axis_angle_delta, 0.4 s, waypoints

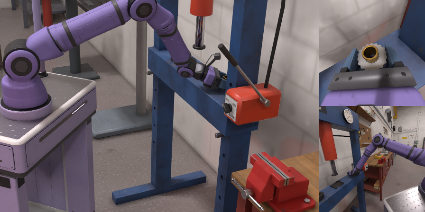R 865 482 36, 87 34 -35, 36 -93 -2, 64. Camera 1257 -1449 877, -30 84 -44, 94 35 3

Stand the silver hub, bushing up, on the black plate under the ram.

position: -1.7 1.1 1.6; rotation: 0.99 0.13 -0.03 0.2; gripper: 5.4
